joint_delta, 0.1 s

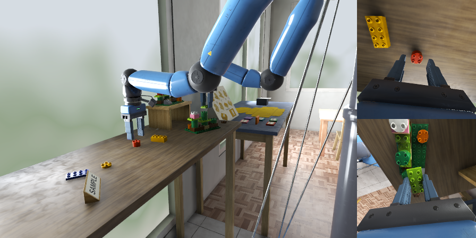R joints -8 15 99 0 -115 101, 513 -154 1028, 0 1 -100, 100 -4 0, 31. L joints 4 26 70 0 -97 3, 591 254 958, 0 0 -100, -12 99 0, 50. Torso joints 828. Base. Camera -88 787 1198, 63 -75 -21, -77 -64 -4

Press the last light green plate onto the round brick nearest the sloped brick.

R508453526497521573469 B500500500
